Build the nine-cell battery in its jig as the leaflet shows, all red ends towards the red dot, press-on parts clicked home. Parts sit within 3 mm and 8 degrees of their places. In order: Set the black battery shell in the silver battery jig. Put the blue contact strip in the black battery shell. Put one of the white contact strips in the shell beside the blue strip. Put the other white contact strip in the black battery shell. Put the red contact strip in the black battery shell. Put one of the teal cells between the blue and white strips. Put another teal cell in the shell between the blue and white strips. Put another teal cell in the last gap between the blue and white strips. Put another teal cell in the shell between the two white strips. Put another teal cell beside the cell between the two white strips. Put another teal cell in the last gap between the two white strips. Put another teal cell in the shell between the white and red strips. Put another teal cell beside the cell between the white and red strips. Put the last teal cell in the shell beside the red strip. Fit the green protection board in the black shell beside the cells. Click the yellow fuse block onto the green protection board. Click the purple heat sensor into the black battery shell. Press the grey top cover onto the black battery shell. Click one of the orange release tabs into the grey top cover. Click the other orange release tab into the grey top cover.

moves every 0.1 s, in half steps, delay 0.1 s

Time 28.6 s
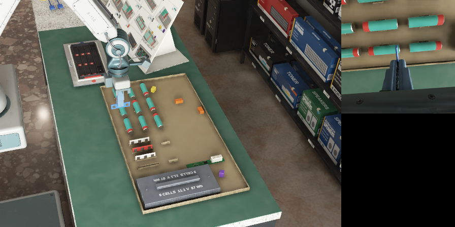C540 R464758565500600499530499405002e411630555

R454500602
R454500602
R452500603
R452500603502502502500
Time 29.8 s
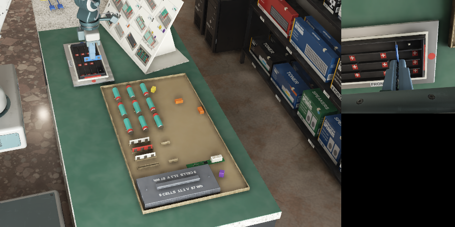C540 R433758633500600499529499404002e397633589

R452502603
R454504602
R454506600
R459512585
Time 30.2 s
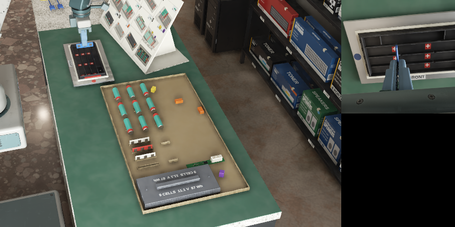C540 R425759652500600499529499404002e394636597

R471518563
R484516536
R492508514
hold
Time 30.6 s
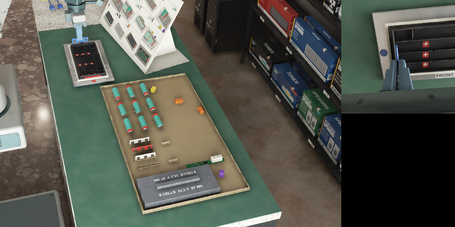C540 R419762664500600499529499404002e392642606

hold
R502500500
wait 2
R500502500
R500508498
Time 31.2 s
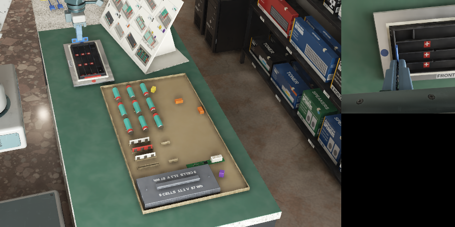C540 R419762664500600500529500404002e392642606

R500510498
R500512500
R500512500
R500512500
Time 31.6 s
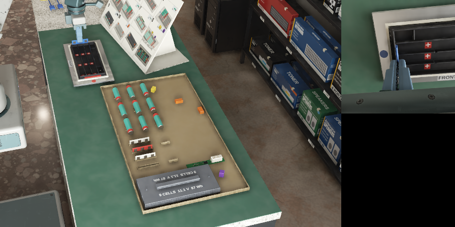C540 R419765664500600500529500404002e393644608

R500510498
R500510500
R500512500
R500510500
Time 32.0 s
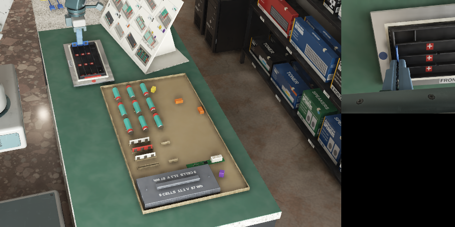C540 R419767664500600500529500404002e393645609

hold
hold
R500500500
hold
hold
hold
R500500500500500500518
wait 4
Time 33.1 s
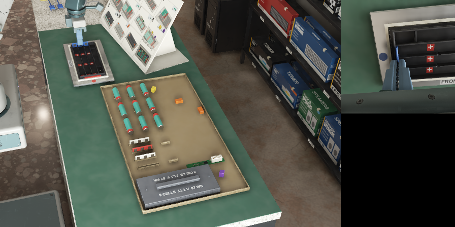C540 R419767664500600500529500404002e393645609

hold
hold
hold
R502494498
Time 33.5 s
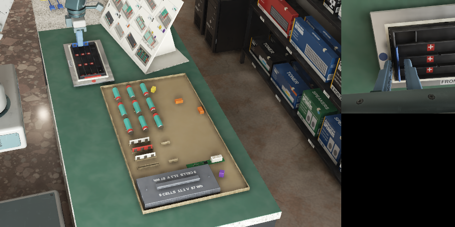C540 R419767664500600500529500404020e393645609

R504478491
R511466473
R528468442
R541478415
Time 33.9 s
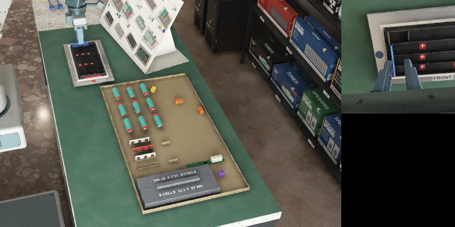C540 R422762658500600500529500404020e394640603

R549486403
R548492401
R549496403
R550498401
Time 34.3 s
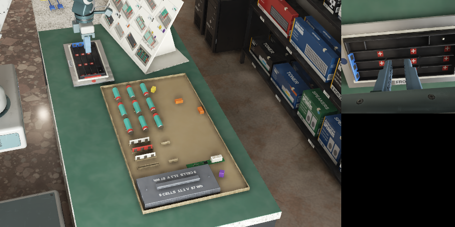C540 R432760637500600500529500404020e398634591

R550500401
R548500401
R549500403
R548500401
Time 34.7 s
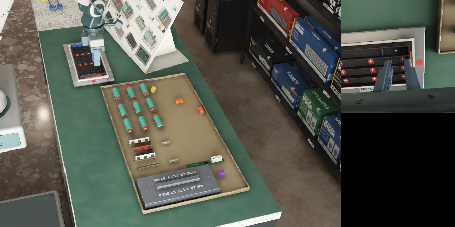C540 R443760616500600500529500404020e402631580

R550500401
R550500401
R550500401
R548500401
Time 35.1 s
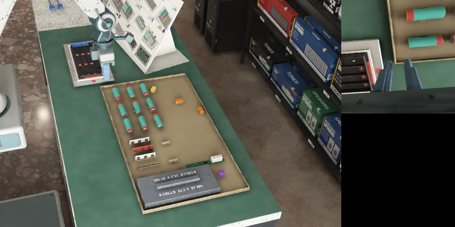C540 R453760595500600500529501404020e407630570

R548500401
R548500401
R548500399498500498500
R550500401
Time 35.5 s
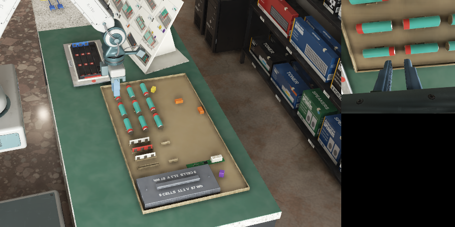C540 R462760577499600500529501404020e411631562

R548500401
R548500401
R548500399
R550502401
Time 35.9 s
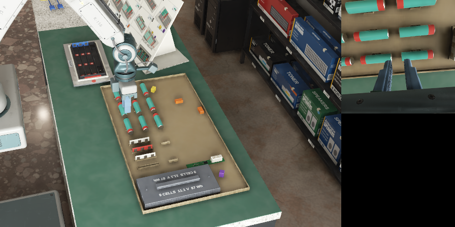C540 R472760556500600500529500404020e415633553

R549506403
R542508413
R530514435
R519516460
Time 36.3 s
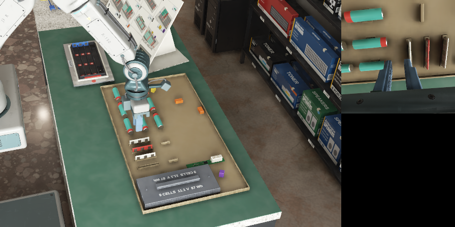C540 R482762536500600500529500404020e423639541

R509510482
hold
hold
hold
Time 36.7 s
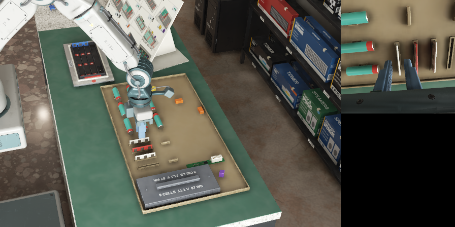C540 R483763533500600500529500404020e424640540

hold
R498510498500502500500
R493522497
R493528497
R498524498
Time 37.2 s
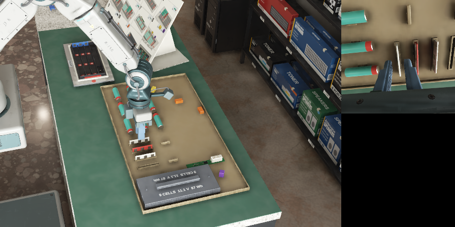C540 R483765533500600500528500404020e425641540

R500518500
R500512500
hold
hold
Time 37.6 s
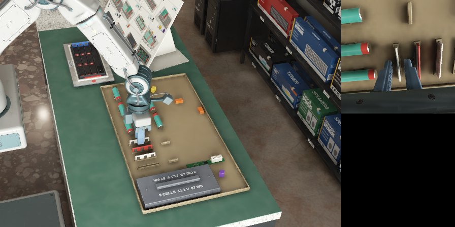C540 R482769533500600500528500404020e427643539

hold
R500500500500500500480
hold
hold
